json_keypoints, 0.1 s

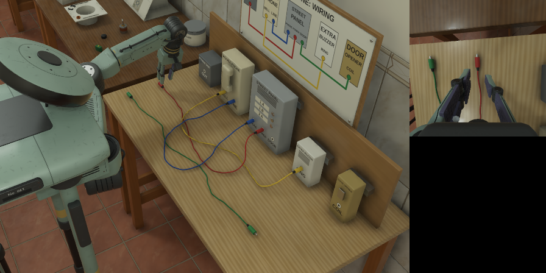R 661 427 72, -8 23 -97, 99 -6 -10, 30. Base. Camera -34 -1025 1236, 38 63 -68, 86 -51 1
{"arm": {"points": [671.6, 398.9, 188.6, 636.6, 428.4, 74.9, 686.3, 425.5, 69.9]}, "base": [0.0, 0.0, 0.000]}

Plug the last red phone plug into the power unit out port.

{"arm": {"points": [670.6, 413.4, 179.8, 633.4, 442.2, 66.6, 683.2, 442.4, 61.4]}, "base": [-0.1, 0.0, 0.000]}
